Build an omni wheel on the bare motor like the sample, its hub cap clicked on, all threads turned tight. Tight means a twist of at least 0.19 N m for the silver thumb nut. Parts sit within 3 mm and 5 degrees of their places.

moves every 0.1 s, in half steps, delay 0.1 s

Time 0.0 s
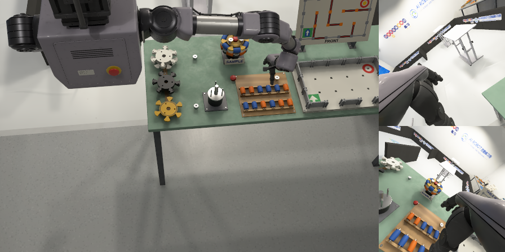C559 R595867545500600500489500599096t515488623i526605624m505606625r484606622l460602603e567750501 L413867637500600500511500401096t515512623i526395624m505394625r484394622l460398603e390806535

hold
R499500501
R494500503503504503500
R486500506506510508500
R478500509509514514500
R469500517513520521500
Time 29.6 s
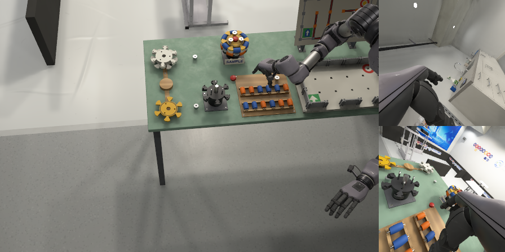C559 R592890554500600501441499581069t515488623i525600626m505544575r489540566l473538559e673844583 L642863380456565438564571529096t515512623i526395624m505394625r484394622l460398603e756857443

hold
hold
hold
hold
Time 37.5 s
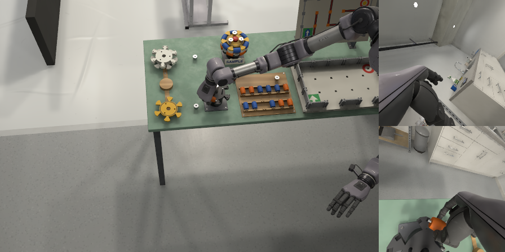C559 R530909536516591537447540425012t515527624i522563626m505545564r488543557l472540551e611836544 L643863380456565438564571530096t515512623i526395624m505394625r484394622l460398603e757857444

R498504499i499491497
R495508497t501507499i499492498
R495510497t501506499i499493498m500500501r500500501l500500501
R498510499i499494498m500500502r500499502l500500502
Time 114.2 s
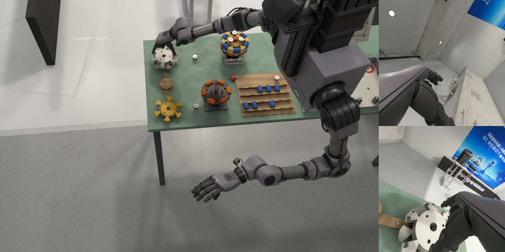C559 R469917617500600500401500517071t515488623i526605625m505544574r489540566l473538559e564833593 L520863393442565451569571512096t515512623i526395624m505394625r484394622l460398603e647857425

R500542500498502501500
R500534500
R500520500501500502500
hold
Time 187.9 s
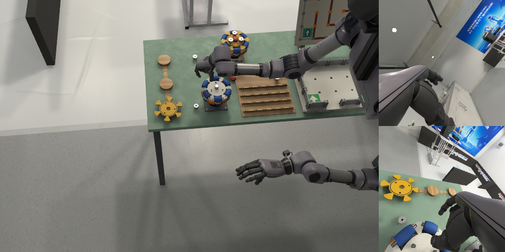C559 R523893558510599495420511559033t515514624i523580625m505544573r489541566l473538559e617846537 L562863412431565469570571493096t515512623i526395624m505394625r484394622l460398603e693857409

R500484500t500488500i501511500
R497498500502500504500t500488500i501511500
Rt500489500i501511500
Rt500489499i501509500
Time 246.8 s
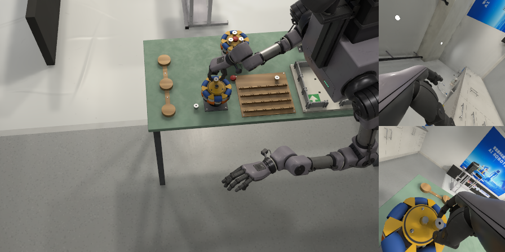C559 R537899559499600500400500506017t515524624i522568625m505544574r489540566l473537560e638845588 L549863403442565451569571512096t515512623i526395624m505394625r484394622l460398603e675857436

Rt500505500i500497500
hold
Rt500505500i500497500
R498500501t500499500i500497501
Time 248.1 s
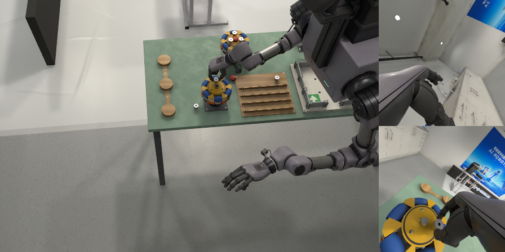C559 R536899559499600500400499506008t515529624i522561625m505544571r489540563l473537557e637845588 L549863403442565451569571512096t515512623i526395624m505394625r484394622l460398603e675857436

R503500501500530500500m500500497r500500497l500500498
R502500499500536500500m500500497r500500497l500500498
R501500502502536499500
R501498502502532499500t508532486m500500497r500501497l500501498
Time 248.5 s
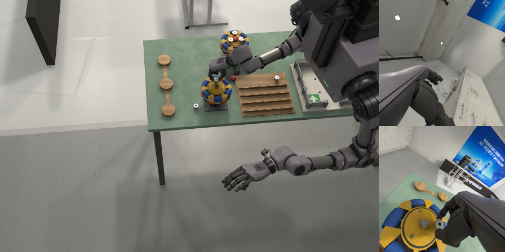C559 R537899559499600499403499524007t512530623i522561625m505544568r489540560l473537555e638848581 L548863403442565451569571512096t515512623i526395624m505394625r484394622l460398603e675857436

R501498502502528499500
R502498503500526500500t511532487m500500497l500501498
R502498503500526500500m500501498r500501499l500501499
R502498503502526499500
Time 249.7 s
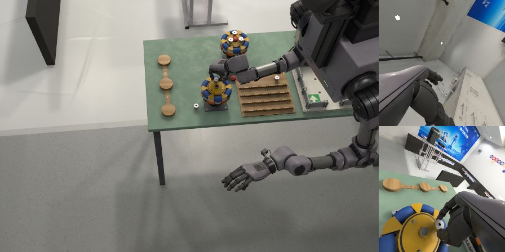C559 R537899559499600500427499568006t509532623i522560625m505545563r488543555l472540551e635855562 L548863403442565451569571512096t515512623i526395624m505394625r484394622l460398603e675857436

R503498501499510498500t516532486
R503500501500510500500
R502500499500510500500
R502500499499510498500
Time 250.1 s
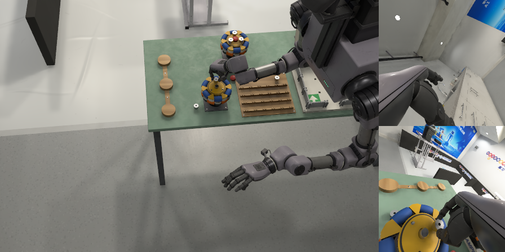C559 R537899559499600500431500572006t510532623i522560625m505545563r488543555l472541551e634856560 L548863403442565451569571512096t515512623i526395624m505394625r484394622l460398603e675857436

R502500499499510498500t517532485i498467482
R502500499502510499500
R502500499500510500500
R502500499500510500500
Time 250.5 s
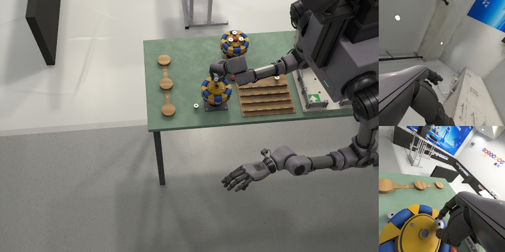C559 R537899559500600500435500576007t511531623i522560625m505545563r488543555l472541551e633856559 L548863403442565451569571512096t515512623i526395624m505394625r484394622l460398603e675857436

R502500499500510500500
R502500499500510500500
R502500499499510498500
R502500499499510498500
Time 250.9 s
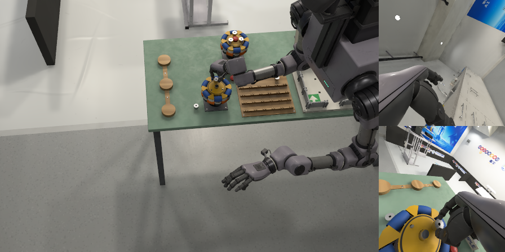C559 R537899559499600500440499580007t512531624i522561625m505545563r488543555l472541551e632857557 L548863403442565451569571512096t515512623i526395624m505394625r484394622l460398603e675857436

R502500499500510500500
R502500499500510500500
R502500499500510500500
R502500499500510500500t516533485
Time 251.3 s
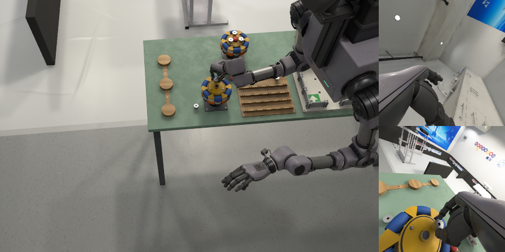C559 R537899559499600500445500583007t512531624i522561625m505545563r488543555l472541551e631857556 L548863403442565451569571512096t515512623i526395624m505394625r484394622l460398603e675857436

R502500499500510500500
R502500499499510498500
R500500500500500500500
hold
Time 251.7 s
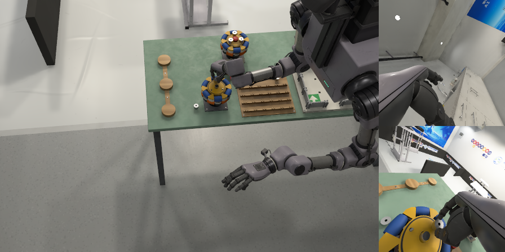C559 R537899559499600500450500586007t513531624i522561625m505545563r488543555l472541551e630858555 L548863403442565451569571512096t515512623i526395624m505394625r484394622l460398603e675857436

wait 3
Rt514533486i498468483
Rt507516495i498484494
Rt500500499i500500501
Rt500499500i500501500
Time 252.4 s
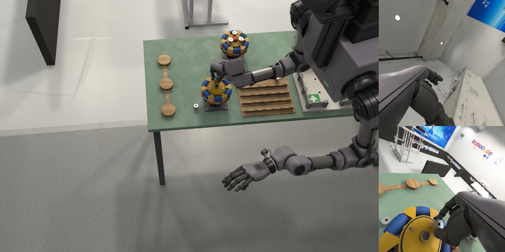C559 R537899559499600500448500585008t514530624i522561625m505545563r488543555l472541551e631858555 L549863403442565451569571512096t515512623i526395624m505394625r484394622l460398603e675857436

hold
Rt501500500i500500499
Rt501499500i500501500
Rt501495500i500505500m500500501r500499501l500500501
Rt502495500i501507500m500499505r500499505l500499504
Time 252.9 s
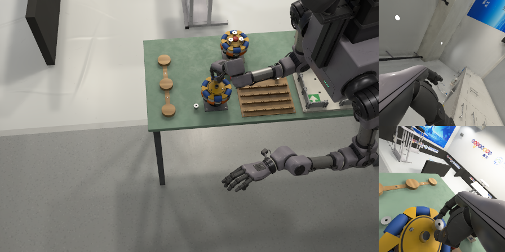C559 R537899559499600500448500586012t513527624i522564626m505545563r488543555l472541551e631858555 L549863403442565451569571512096t515512623i526395624m505394625r484394622l460398603e675857436

Ri500505500m500498507r500497506l501497505
Rt501500500i500501500m500499507r500497507l501498506
R499486498t500498500i500502500m500500506r500499505l500498505
R495462496r500500504
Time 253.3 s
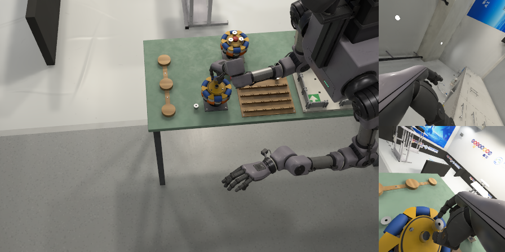C559 R537899559499600500448500586018t515523624i522569626m505543571r489540562l473538557e631858555 L549863403442565451569571512096t515512623i526395624m505394625r484394622l460398603e675857436

R486456488500486500500m500500503
R474470481500462500500
R472484477500444500500m500500501r500500501
R471492480500434500500
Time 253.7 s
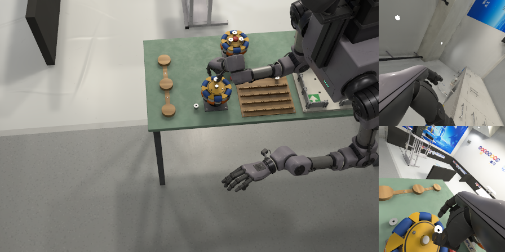C559 R534892556499600500435500576021t515521624i523571626m505543574r489540565l473537559e629858555 L548863403442565451569571512096t515512623i526395624m505394625r484394622l460398603e675857436

R473498479500430500500
R474502481500430500500
R476502480498430501500
R475502482498430501500
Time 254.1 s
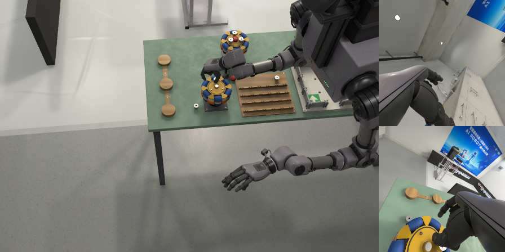C559 R528891552500600500407500536021t515521624i523571626m505543574r489540566l473537559e629857563 L549863403442565451569571512096t515512623i526395624m505394625r484394622l460398603e675857436

R477504481498430501500
R478506483500432500500
R478506483500432500500
R476508484498430501500
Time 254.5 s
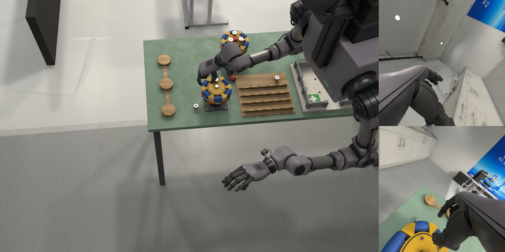C559 R523892548500600501401500487021t515521624i523571626m505543574r489540566l473537559e625853577 L549863403442565451569571512096t515512623i526395624m505394625r484394622l460398603e675857436

R479510485497432499500
R479512485499430498500
R479514485499430498500
R480516486497430499500
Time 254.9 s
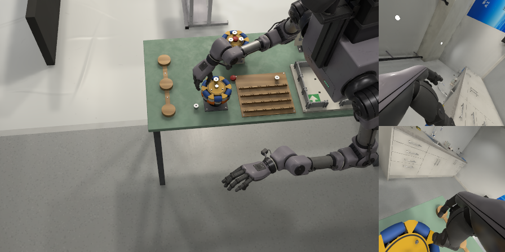C559 R519894545500600501419501441021t515521624i523571626m505543574r489540566l473537559e615848589 L549863403442565451569571512096t515512623i526395624m505394625r484394622l460398603e675857436

R484518489497432499500
R484520489498432501500
R484522489500430500500
R487524489500432500500
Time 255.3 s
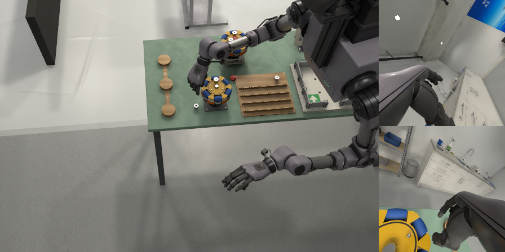C559 R515898542500600500457500410021t515521624i523571626m505543574r489540566l473537559e602846591 L549863403442565451569571512096t515512623i526395624m505394625r484394622l460398603e675857436

R487526489499432498500
R490530492499432498500
R491534494500430500500
R492536495500430500500
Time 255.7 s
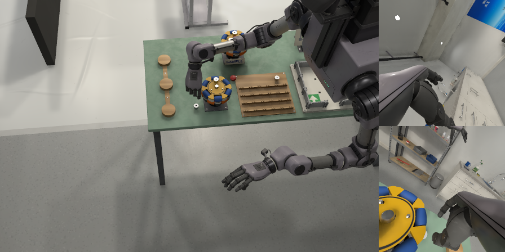C559 R513904540500600500505500400021t515521624i523571626m505543574r489540566l473537559e589848581 L548863403442565451569571512096t515512623i526395624m505394625r484394622l460398603e675857436

R495552496500446500500
R498574497502474499500
R502580499
R502562499
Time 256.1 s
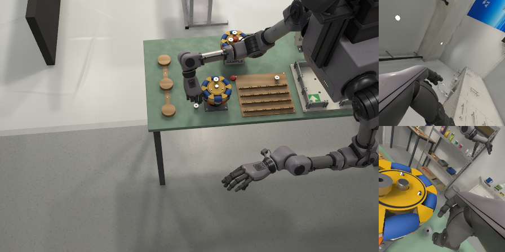C559 R512917539501600499535499406021t515521624i523571626m505543574r489540566l473537559e578849568 L548863403442565451569571512096t515512623i526395624m505394625r484394622l460398603e675857436

R498536501501500502500
hold
R501504502
hold
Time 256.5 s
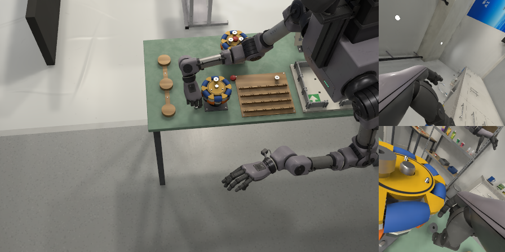C559 R512924539500600500535500406021t515521624i523571626m505543574r489540566l473537559e575849563 L549863403442565451569571512096t515512623i526395624m505394625r484394622l460398603e675857436

hold
hold
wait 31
R498514501
R498528501
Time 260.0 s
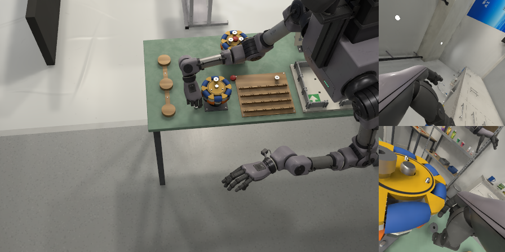C559 R512924539500600500535500406021t515521624i523571626m505543574r489540566l473537559e576849563 L549863403442565451569571512096t515512623i526395624m505394625r484394622l460398603e675857436

R498534501
R500530500
R500518500
hold
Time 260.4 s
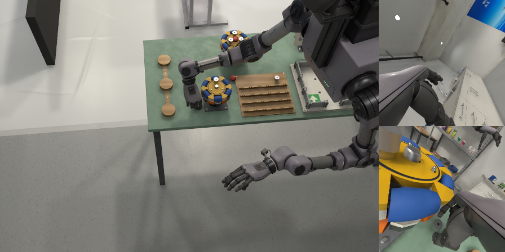C559 R512930540500600500535500406021t515521624i523571626m505543574r489540566l473537559e572848560 L549863403442565451569571512096t515512623i526395624m505394625r484394622l460398603e675857436

R500500500
Rt500501500i500498500
Rt500505500i499494500
Rt500508500i499491500
Rt500510500i499494500
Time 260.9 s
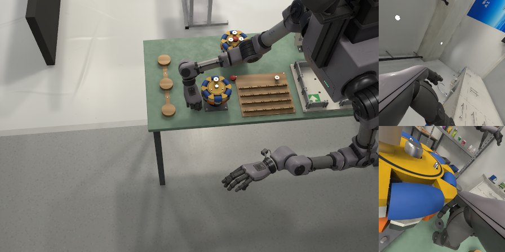C559 R512931540500600500535500406017t515524624i522568626m505543574r489540566l473537559e572848560 L549863403442565451569571512096t515512623i526395624m505394625r484394622l460398603e675857436

Rt500503501i499494500
Rt500498500i500498499
Rt501502499i500494498m500500499r500500499
Rt501508497i499491497m500500497r500500497l500501498
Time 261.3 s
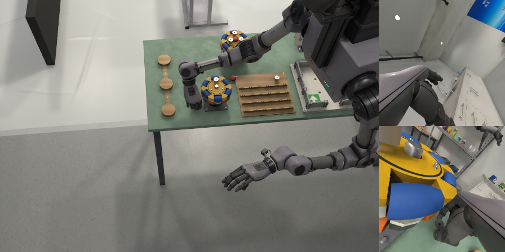C559 R512931540500600500535500406011t515527625i522563626m505543574r489540566l473537559e572848560 L549863403442565451569571512096t515512623i526395624m505394625r484394622l460398603e675857436

Rt501513497i499490497l500500497
R500498500t501511497m500500497r500500497
R500492500t502511498i499490497m500500497r500500497l500500498
R498476501m500500497l500500498
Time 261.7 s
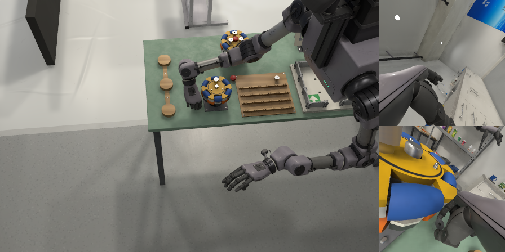C559 R512930540500600500535500406009t514529624i522562625m505543571r489540563l473537556e572848560 L549863403442565451569571512096t515512623i526395624m505394625r484394622l460398603e675857436

R498454501m500500497r500500497l500500498
R500430500500498500500t502510497m500500497r500501497l500500498
R502410499500494500500
R505396501500490500500m500500497r500501497l500501498
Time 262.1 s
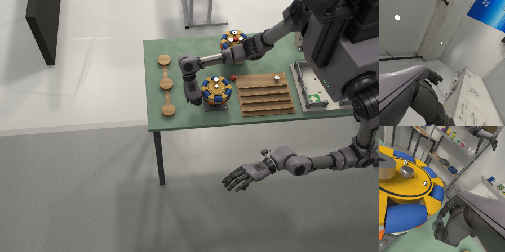C559 R512919540500600500536500407008t514529624i522562625m505543567r488541559l473538554e576849564 L549863403442565451569571512096t515512623i526395624m505394625r484394622l460398603e675857436

R511390503499488498500
R533400508499488498500
R558420514499488498500m500501498r500501499l500501499
R590450520501488497500
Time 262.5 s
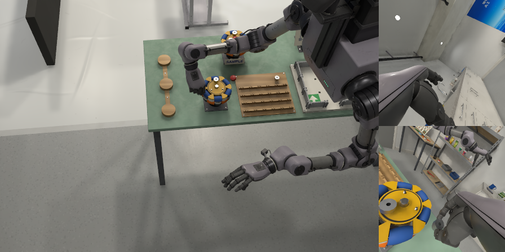C559 R516898541499600500543501410008t514529624i522562625m505543565r488541556l473539552e581848574 L548863403442565451569571512096t515512623i526395624m505394625r484394622l460398603e675857436

R603476524499488498500
R602494522499488498500m500501499r500501500l500501499
R590504520499490498500
R562510514
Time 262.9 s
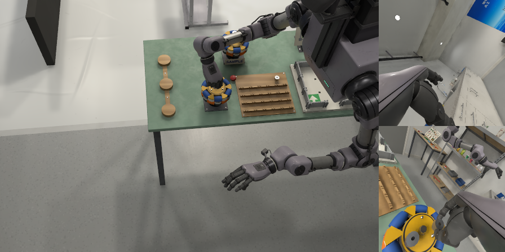C559 R537893545499600501551501414009t514529624i522562625m505545563r488543556l472540551e594843592 L549863403442565451569571512096t515512623i526395624m505394625r484394622l460398603e675857436

R540512508499496498500
R519510505499498498500
R505504501
hold
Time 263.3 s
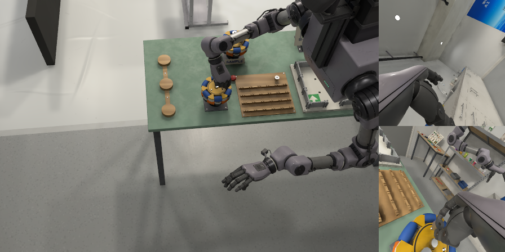C559 R544895547500600500553501415009t514529624i522562625m505545563r488543556l472540551e601840599 L549863403442565451569571512096t515512623i526395624m505394625r484394622l460398603e675857436

hold
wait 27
R500502500
R502504499
R502506499
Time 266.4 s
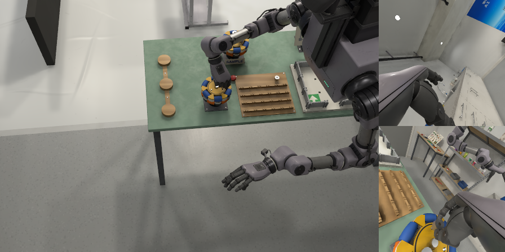C559 R544895547500600500553500415009t514529624i522562625m505545563r488543556l472540551e601840599 L549863403442565451569571512096t515512623i526395624m505394625r484394622l460398603e675857436

R502508499
R500508500t503510497i499489496
R500508500
R498508501
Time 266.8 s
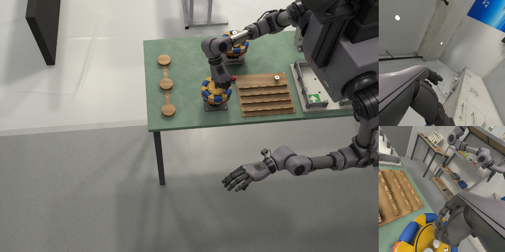C559 R544897547500600500553500415009t514529624i522562625m505545563r488543556l472540551e602841597 L549863403442565451569571512096t515512623i526395624m505394625r484394622l460398603e675857436

R500510500
hold
hold
hold
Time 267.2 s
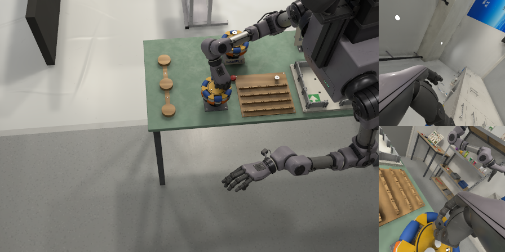C559 R544898547500600500553500415010t515529624i522561625m505545563r488543556l472540551e602842596 L549863403442565451569571512096t515512623i526395624m505394625r484394622l460398603e675857436

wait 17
Rt501511498i499490497
hold
hold
hold
hold
hold
hold
hold
hold
hold
hold
hold
R498502501498532501500
R498502501498562501500
R498500504500578500500
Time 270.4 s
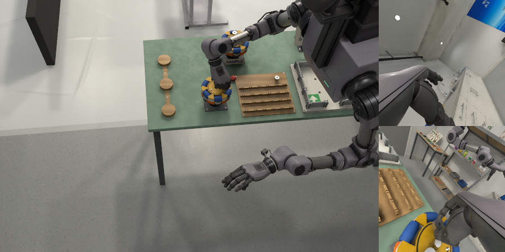C559 R544898547500600500546500411009t515529624i522562625m505545563r488543556l472540551e603840599 L548863403442565451569571512096t515512623i526395624m505394625r484394622l460398603e675857436

R497502502500580500500
R498502504498580501500
R498502504498580501500
R499502503499580503500
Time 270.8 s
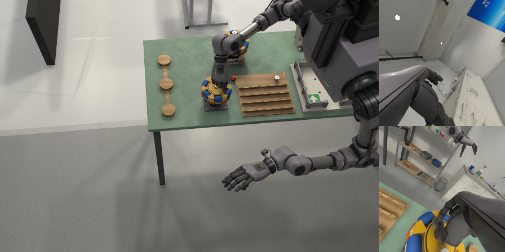C559 R544898547501600500492500400009t514529624i522562625m505545563r488543556l472540551e611830610 L549863403442565451569571512096t515512623i526395624m505394625r484394622l460398603e675857436

R499502503499576503500t501507498i499492497
R499500503499548503500t500503499i500497499
Rt500499500i500501500
hold
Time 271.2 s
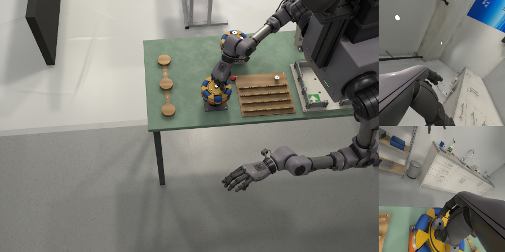C559 R544898548500600499447500415010t514529624i522562625m505545563r488543556l472540551e623830609 L549863403442565451569571512096t515512623i526395624m505394625r484394622l460398603e675857436

Ri500501500
Rt500499500i500501500
Rt500497500i500503500
hold
Rm500500501
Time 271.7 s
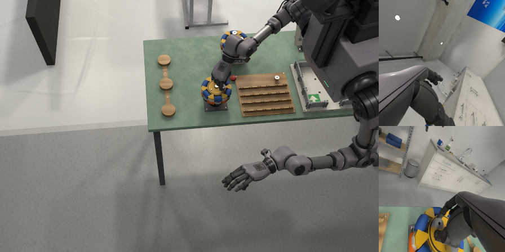C559 R544898548499600500445499416014t514527624i522566626m505545563r488543556l472540551e624831609 L549863403442565451569571512096t515512623i526395624m505394625r484394622l460398603e675857436

Rt501500500i500501500m500499505r500498504l500499504
R503500498t501500500i500501500m500499506r500497506
R517500490m500500506r500497507l500499504
R529498487m500500506r500499506l500499504
R532498506m500499505l500499504
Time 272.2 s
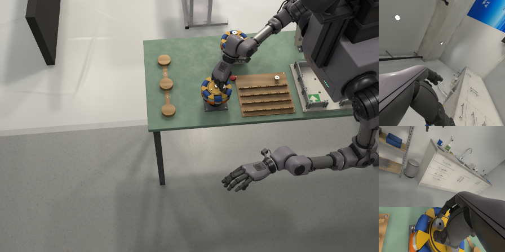C559 R545898547499600500445499416015t515525624i522567626m505544568r489540562l473539555e625831608 L548863403442565451569571512096t515512623i526395624m505394625r484394622l460398603e675857436

R522498529m500499504l500499504
R498498524r500500501
R475500506r500500501
R462500502500502500500
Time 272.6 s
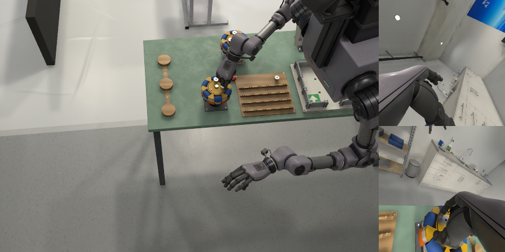C559 R549898550500600500446500416016t515525624i522569626m505543574r489540565l473538559e626825613 L549863404442565451569571513096t515512623i526395624m505394625r484394622l460398603e675857436

R462498518
R476498533i499497499
R489502532i499494499
R480504491i499492498
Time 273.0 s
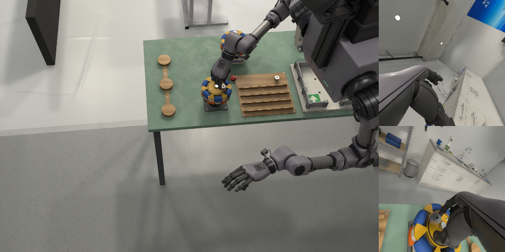C559 R543898552500600500445499417018t515525624i523573626m505543574r489540566l473538560e620824615 L548863403442565451569571512096t515512623i526395624m505394625r484394622l460398603e675857436

R468504447i499491498
R486502443i499496499
R520500479i500501501
R537500499i500503501
